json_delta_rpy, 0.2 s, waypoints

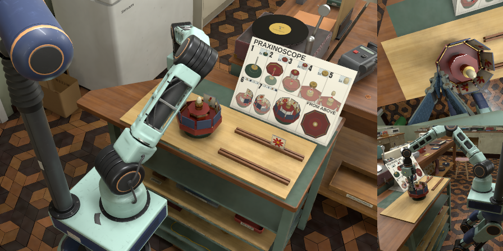R 538 123 939, 0 0 -100, -1 -100 0, 2. Base. Camera -506 -549 1996, 61 38 -70, 53 -85 0

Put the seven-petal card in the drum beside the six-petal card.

{"arm": {"position": {"x": 0.2, "y": 3.7, "z": -13.9}, "rotation": {"roll": 0.0, "pitch": 0.1, "yaw": -0.1}, "grip": 0.00}, "base": {"forward": 0.1, "left": -0.5, "turn_left": 0.0}}
